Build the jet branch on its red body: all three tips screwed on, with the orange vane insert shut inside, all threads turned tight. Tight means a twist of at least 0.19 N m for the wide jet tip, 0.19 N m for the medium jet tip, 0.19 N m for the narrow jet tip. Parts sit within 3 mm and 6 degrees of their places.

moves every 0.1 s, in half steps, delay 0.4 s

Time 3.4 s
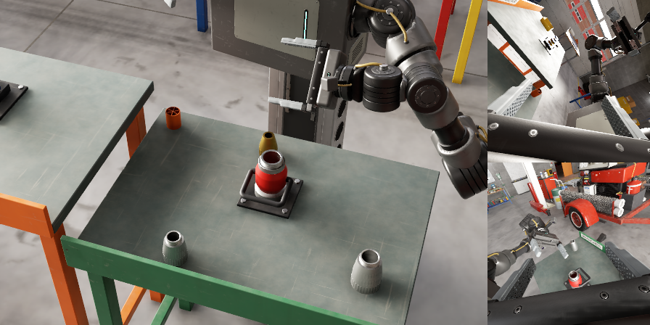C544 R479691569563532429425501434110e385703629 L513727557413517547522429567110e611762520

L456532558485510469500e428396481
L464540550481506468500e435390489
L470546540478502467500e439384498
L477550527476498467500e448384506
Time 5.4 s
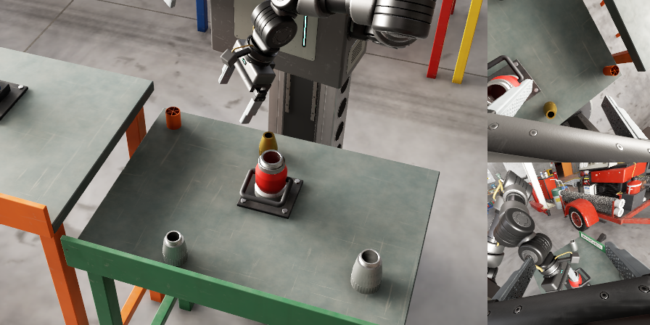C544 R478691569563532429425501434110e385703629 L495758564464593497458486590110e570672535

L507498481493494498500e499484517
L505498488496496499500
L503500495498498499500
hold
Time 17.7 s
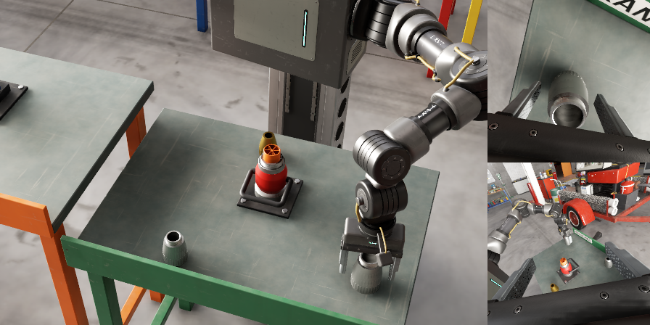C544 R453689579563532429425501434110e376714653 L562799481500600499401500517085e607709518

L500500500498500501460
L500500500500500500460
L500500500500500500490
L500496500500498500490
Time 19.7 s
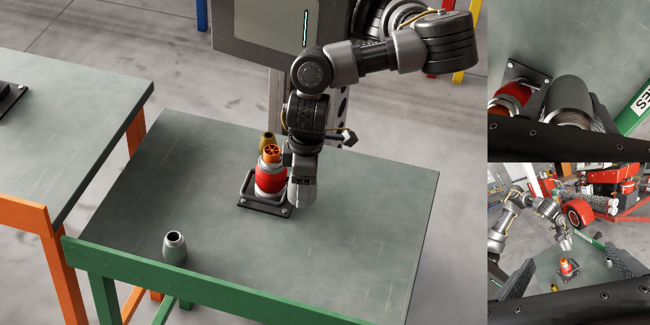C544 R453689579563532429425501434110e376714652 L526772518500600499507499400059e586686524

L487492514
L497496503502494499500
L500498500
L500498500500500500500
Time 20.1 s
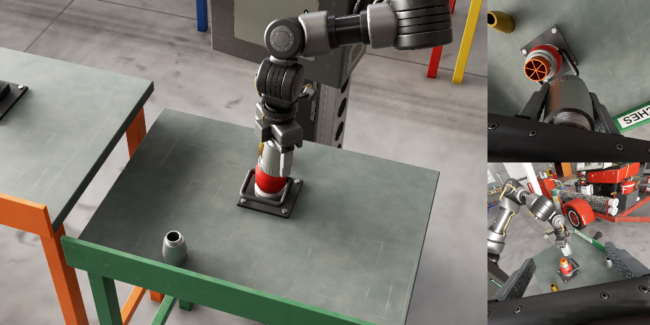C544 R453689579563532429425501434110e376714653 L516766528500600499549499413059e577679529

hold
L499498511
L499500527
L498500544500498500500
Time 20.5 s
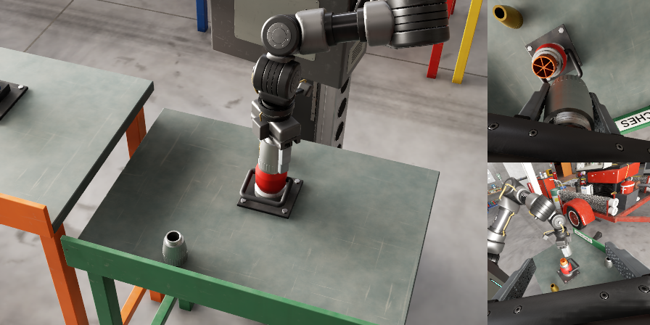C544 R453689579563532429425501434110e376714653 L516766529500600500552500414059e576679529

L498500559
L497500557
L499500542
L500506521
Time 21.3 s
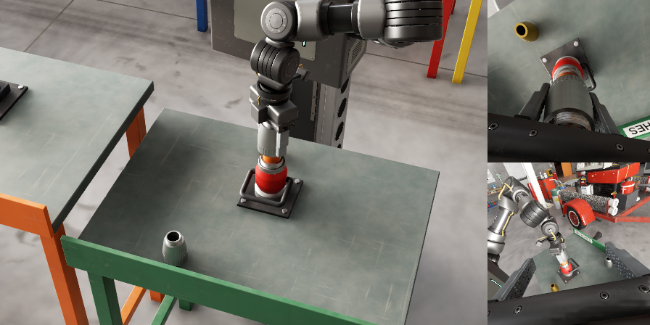C544 R453689579563532429425501434110e376714653 L515766542500600500552500415059e574678530

L501514502
L501512502
L500512500
L500512500e496502499
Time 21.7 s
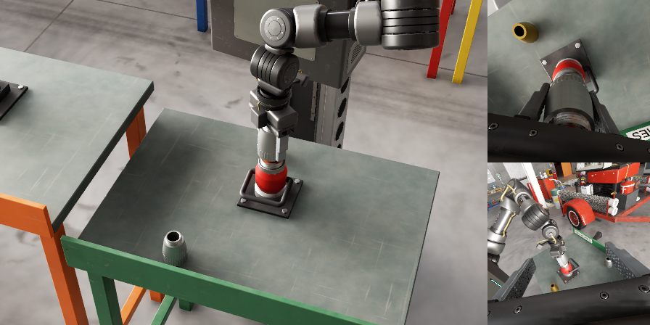C544 R453689579563532429425501434110e376714653 L515771542500600500552500415059e572681528

L500510500
L500506500500526500500
L498502501501574502500
L498502501500614500500e499496504
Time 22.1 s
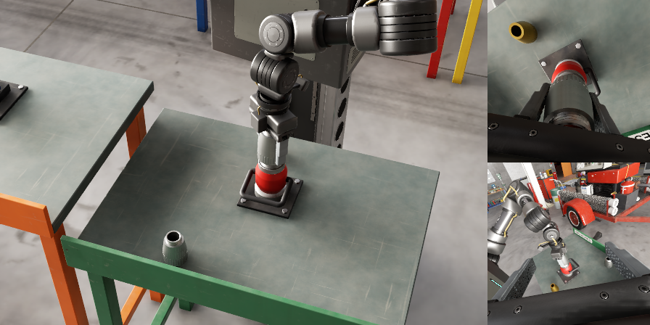C544 R453689579563532429425501434110e376714653 L515774542500600500552500415059e572683527

L498502501500628500500
L498502501500632500500e497492505
L498502501498634501500
L498502501498632501500e497492505
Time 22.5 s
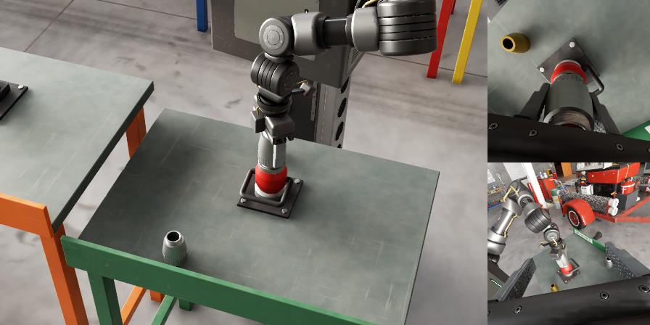C544 R453689579563532429425501434110e376714653 L516774542500600500514500401059e572682527

L498502501498634501500
L499502502498634501500e496492507
L499502502498632501500
L499502502498632501500e496492507
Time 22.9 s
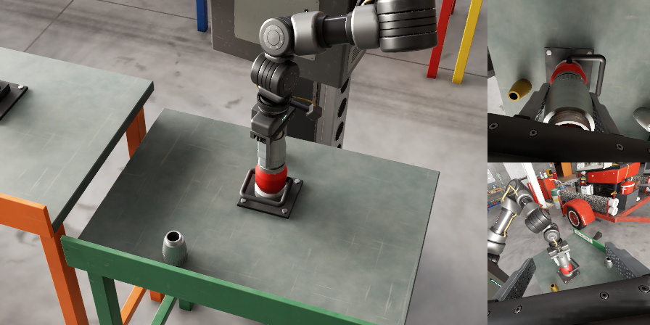C544 R453689579563532429425501434110e376714653 L516775542500600500431500427059e571681528

L499502502498632501500
L499502502498634501500e497492505
L499502502500634500500
L499502502500632500500e496492507
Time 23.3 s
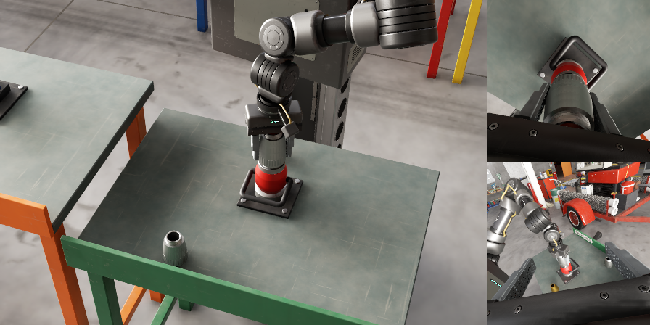C544 R453689579563532429425501434110e376714653 L516775542500600500400500508059e571679529

L499502502500632500500
L499502502500632500500
L499502502498632501500e495492505
L500502500500634500500
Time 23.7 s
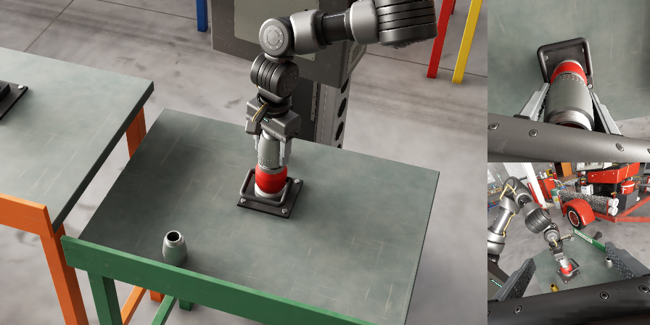C544 R453689579563532429425501434110e376714653 L515775542500600500445500583059e571678530

L500502500498634501500e496492507
L500502500498632501500
L500502500498630501500e494494508
L498502501498630501500
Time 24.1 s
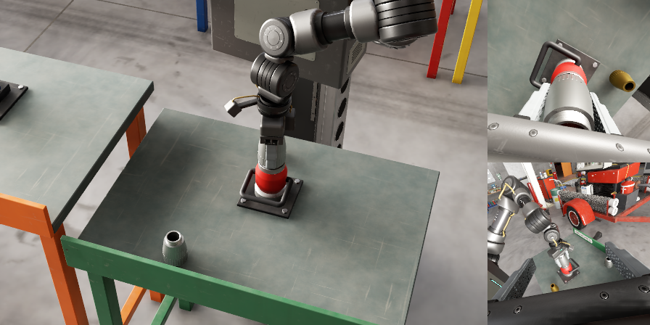C544 R453689579563532429425501434110e376714653 L515775542500600500530500595059e570677531

L498502501498630501500e494492508
L498502501498626501500
L498502501498612501500e496492507
L498502501498580501500
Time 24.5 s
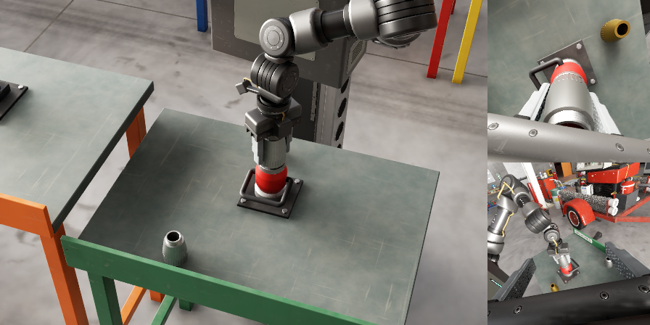C544 R453689579563532429425501434110e376714653 L516775542500600500593500536059e570675532

L498502501498540501500
hold
hold
L498504501500500500510
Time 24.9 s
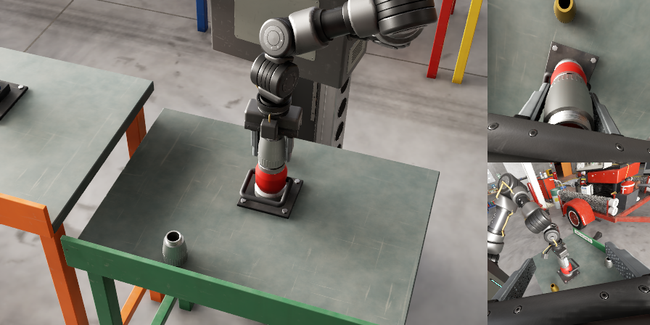C544 R453689579563532429425501434110e376714653 L516775542500600500593500462059e570674533

L498504501500500500509
hold
hold
L500500500500492500500
L502500499500450500500
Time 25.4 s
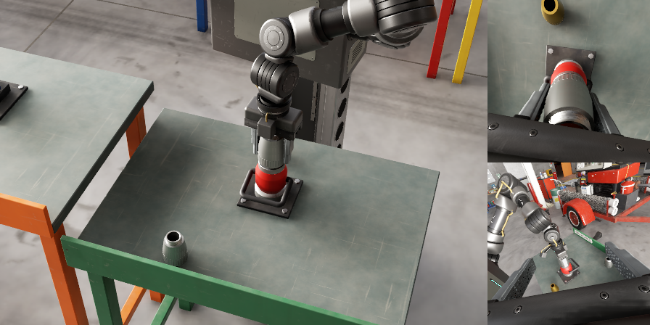C544 R453689579563532429425501434110e376714653 L516775542500600500590500457060e570674533

L502500499500404500500e503502497
L500500500500374500500
L500498500500370500500
L500500500500368500500e503506495
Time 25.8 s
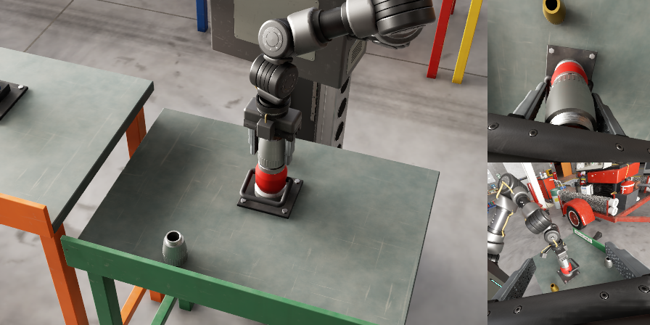C544 R453689579563532429425501434110e376714653 L515776542500600500595500468068e569675533

L500500500498370501500
L500500500498368501500
L501500502501368502500e505506495
L502500499501368502500
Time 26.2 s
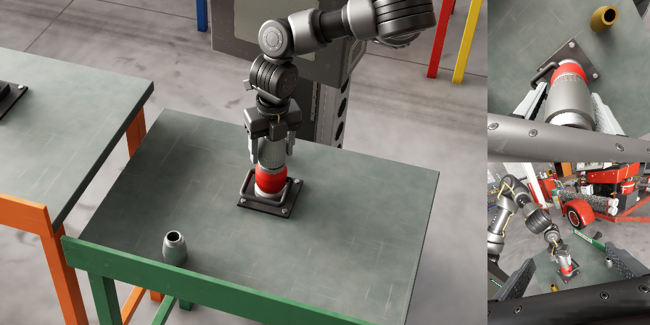C544 R453689579563532429425501434110e376714653 L515776542500600500586500552068e570676532

L500500500500370500500
L500500500500368500500
L500500500500368500500e501506496
L500500500501370502500
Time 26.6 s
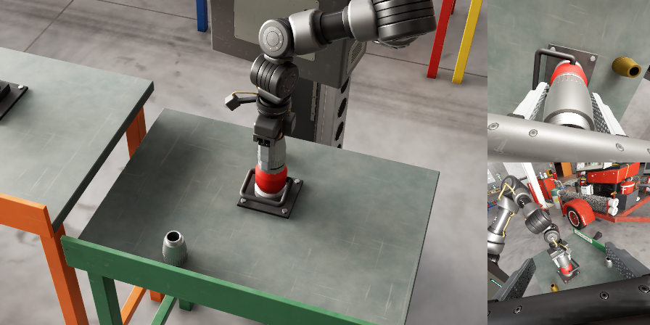C544 R453689579563532429425501434110e376714652 L515776542500600500513500599068e570677531

L501500502501370502500
L501500502500368500500e501506496
L502500499502368499500
L500500500500368500500e499502498
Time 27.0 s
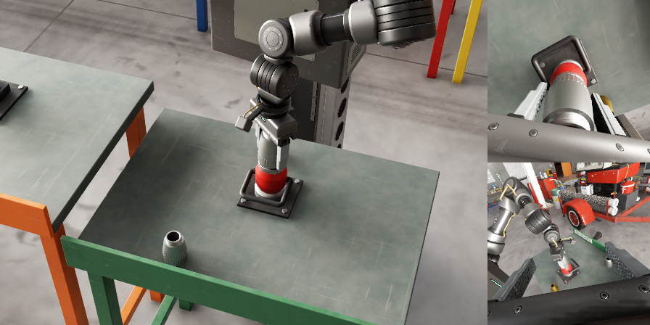C544 R453689579563532429425501434110e376714652 L515776542500600500431500572068e571679530

L500500500500368500500
L500500500500368500500
L500500500501368502500e503506495
L500500500500368500500
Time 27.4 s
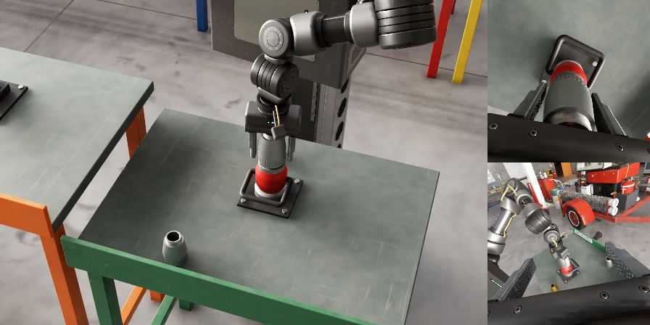C544 R453689579563532429425501434110e376714652 L515776542500600500400500491068e571680529

L500500500500370500500
L500500500502370499500e501508496
L500500500501372502500
L500500500501382502500
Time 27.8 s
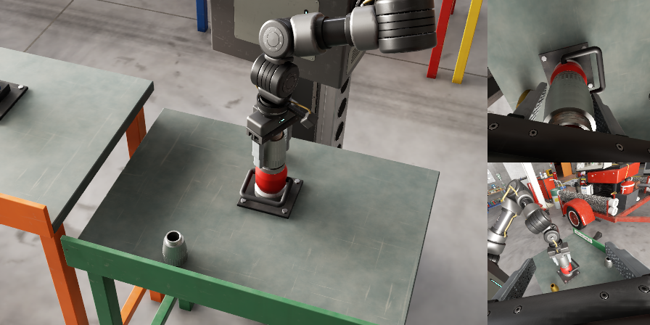C544 R453689579563532429425501434110e376714652 L515776542500600499445499416068e571681528

L500500500500402500460e501504496
L500500500502440499460
L500500500500476500460
L500500500500496500460
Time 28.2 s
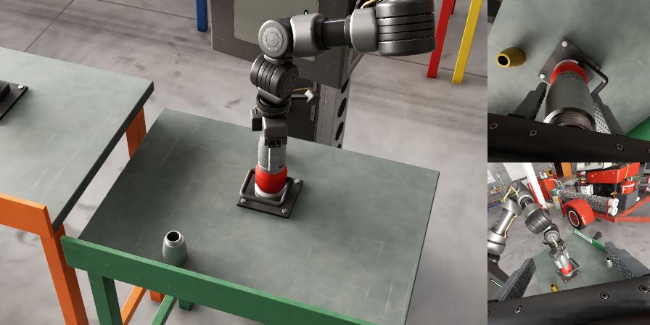C544 R453689579563532429425501434110e376714652 L515776542500600499529500404068e571683527

L501500502500500500490
L501500502500500500490
L501500502500508500490
L501500502500550500500
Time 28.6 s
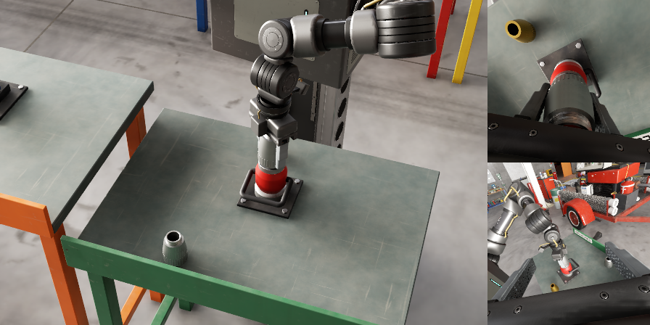C544 R453689579563532429425501434110e376714652 L515776542500600500553500415058e571683527

L501500502500598500500e499492504
L501500502500626500500
L501500502500630500500
L501500502500632500500e500492506
L500500500500632500500
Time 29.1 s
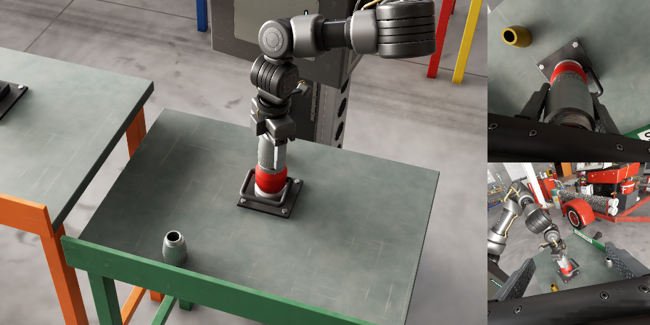C544 R453689579563532429425501434110e376714653 L515776542500600500524500403059e571683527

L500500500500630500500
L500500500498632501500e497492505
L500500500498630501500
L500500500498632501500
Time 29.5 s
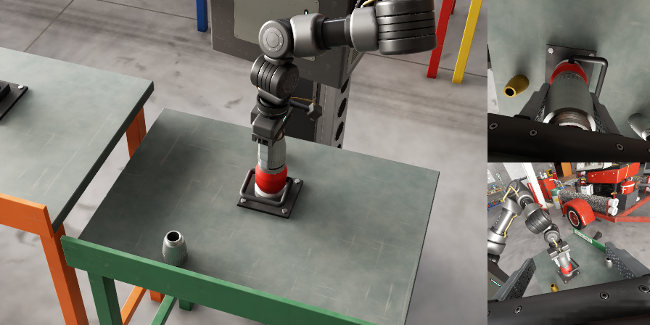C544 R453689579563532429425501434110e376714652 L515776542500600500439500420059e571681528

L500500500498630501500e498492507
L498500501498630501500
L498500501498632501500
L498500501498632501500e498492507
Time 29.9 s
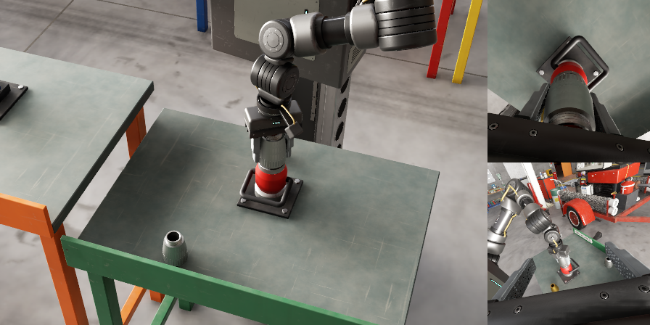C544 R453689579563532429425501434110e376714653 L516776542500600500400500498059e571680528

L498500501498632501500
L498500501498632501500e498490509
L498500501498630501500
L498500501498630501500e496490507
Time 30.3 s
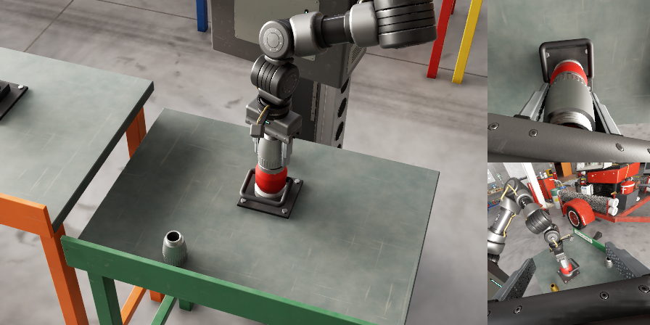C544 R453689579563532429425501434110e376714652 L516776542500600500436500576059e571679529

L498500501498632501500
L498500501498632501500
L496500501498632501500e498490507
L497500503498630501500
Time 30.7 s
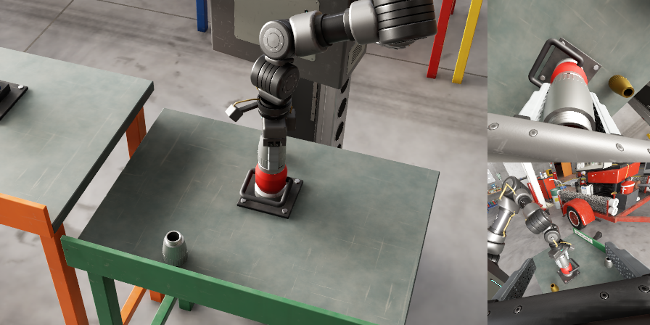C544 R453689579563532429425501434110e376714652 L516776542500600500520500598059e570678531

L499500502498632501500
L499500502500630500500e498492507
L499500502500618500500
L499500502500598500500
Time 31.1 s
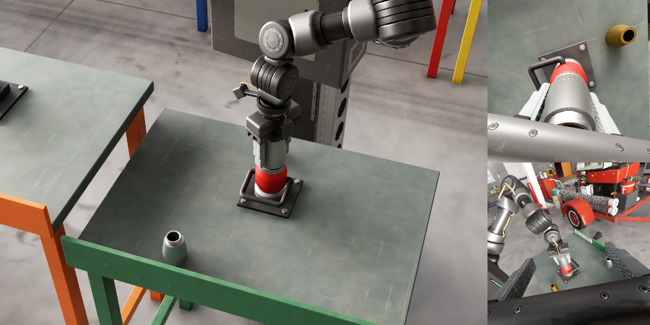C544 R453689579563532429425501434110e376714653 L516776542500600500589500546059e570676532

L499500502500560500500
L499500502500526500500
hold
hold
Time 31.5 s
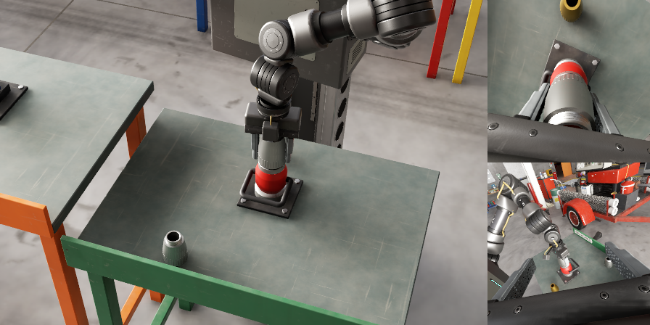C544 R453689579563532429425501434110e376714653 L515776542500600500595500468059e569675533

L499500502500498500510
hold
hold
hold
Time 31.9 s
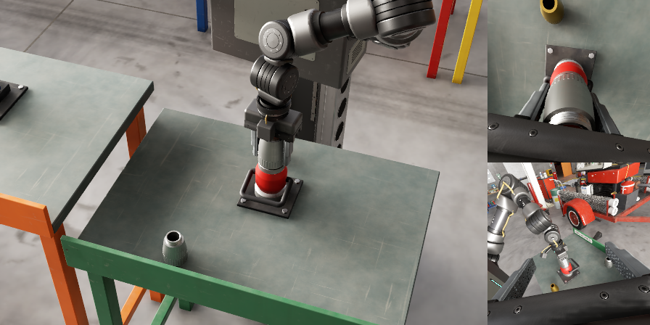C544 R453689579563532429425501434110e376714653 L515776542500600500590500457059e569675533

L500500500500492500500
L502500499501450502500e502498501
L502500499501404502500
L502498499500376500500
L500500500500370500500
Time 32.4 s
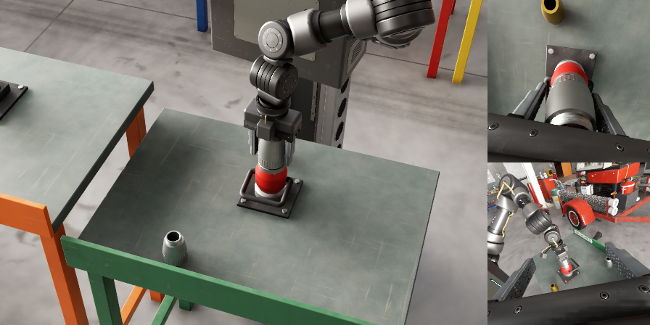C544 R453689579563532429425501434110e376714653 L515776542500600500591500458069e569675533

L500500500500368500500e501506496
L500500500500370500500
L501500502500370500500
L501500502500368500500e503506495
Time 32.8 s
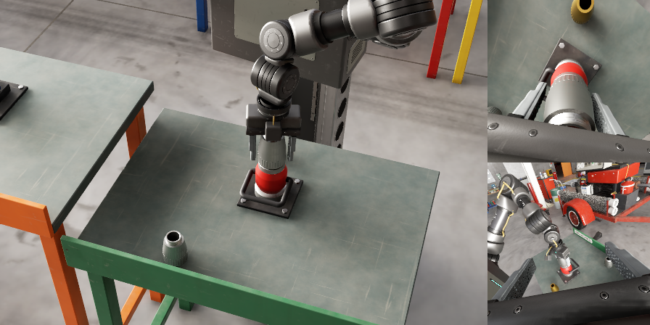C544 R453689579563532429425501434110e376714653 L515776542500600500598500521069e570676532

L500500500501368502500
L499498498501370502500e503502497
L500500500500370500500
L500500500500370500500
